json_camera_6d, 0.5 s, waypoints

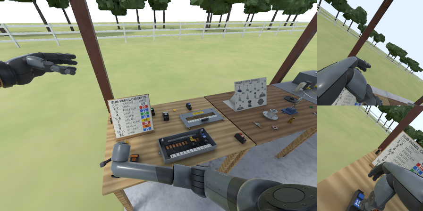R -228 305 691, 0 79 61, -45 -55 70, 69, tips 17 4 124, 27 89 125, 6 89 125, -13 40 66. L -292 -135 381, 85 -7 53, 47 58 -67, 96, tips 17 13 122, 29 -106 124, 6 -107 125, -18 -107 121. Base. Camera 767, 0 -79 -61
{"right": {"position": [-0.228, 0.305, 0.691], "rotation": [-0.891, 0.274, -0.363, -0.455, -0.545, 0.704], "gripper": 0.069, "thumb": [0.017, 0.004, 0.124], "index": [0.027, 0.089, 0.125], "middle": [0.006, 0.089, 0.125], "ring": [-0.013, 0.040, 0.066]}, "left": {"position": [-0.292, -0.135, 0.381], "rotation": [0.261, -0.813, -0.521, 0.466, 0.579, -0.669], "gripper": 0.096, "thumb": [0.017, 0.013, 0.122], "index": [0.029, -0.106, 0.124], "middle": [0.006, -0.107, 0.125], "ring": [-0.018, -0.107, 0.121]}, "base": [0.000, 0.000, 0.000]}

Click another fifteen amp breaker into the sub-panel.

{"right": {"position": [-0.224, 0.312, 0.688], "rotation": [-0.891, 0.276, -0.362, -0.455, -0.542, 0.707], "gripper": 0.068, "thumb": [0.017, 0.005, 0.124], "index": [0.027, 0.089, 0.125], "middle": [0.006, 0.088, 0.125], "ring": [-0.013, 0.040, 0.067]}, "left": {"position": [-0.293, -0.135, 0.382], "rotation": [0.261, -0.813, -0.521, 0.467, 0.578, -0.669], "gripper": 0.096, "thumb": [0.017, 0.013, 0.122], "index": [0.029, -0.106, 0.124], "middle": [0.006, -0.107, 0.125], "ring": [-0.018, -0.107, 0.121]}, "base": [0.000, 0.000, 0.000]}
